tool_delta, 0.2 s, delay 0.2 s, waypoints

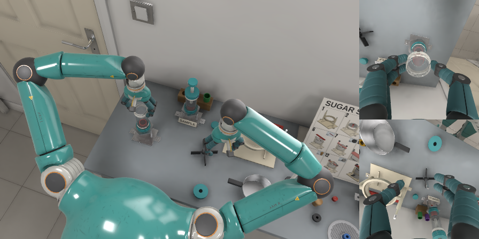R 154 931 449, -1 100 1, -99 0 -11, 61, tips 0 -40 145, 12 39 146, -12 39 147. L -132 935 605, -1 100 0, -98 -1 19, 43, tips 0 30 145, 12 -30 146, -12 -30 146. Base. Camera 1977, 1 86 52, 100 -1 0

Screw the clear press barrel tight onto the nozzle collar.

R500500500t500500500i500500500m500500500 L498500504500500500485t500479493i500517495m500518495 B500500500
